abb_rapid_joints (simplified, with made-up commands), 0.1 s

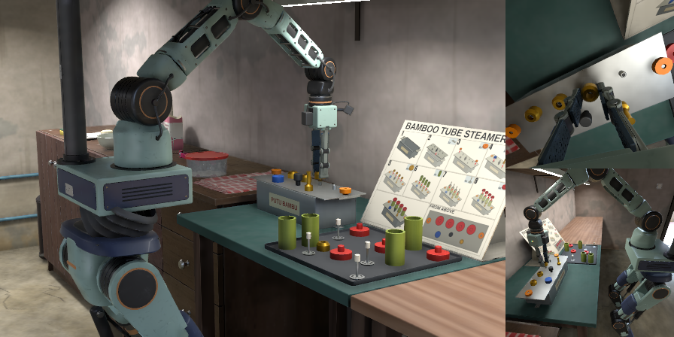R joints -7 46 5 79 -4 54 25, 610 100 916, 0 0 -100, -22 -98 0, 30. Torso joints 373. Base. Camera -650 -1540 1283, 53 83 -17, 84 -54 -1
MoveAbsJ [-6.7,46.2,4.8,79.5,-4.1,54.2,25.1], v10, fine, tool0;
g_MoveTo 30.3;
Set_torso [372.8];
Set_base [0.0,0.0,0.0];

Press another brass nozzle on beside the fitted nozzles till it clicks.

MoveAbsJ [-6.7,46.6,4.8,79.6,-4.2,53.8,25.1], v40, fine, tool0;
g_MoveTo 17.4;
Set_base [-0.1,0.1,0.0];
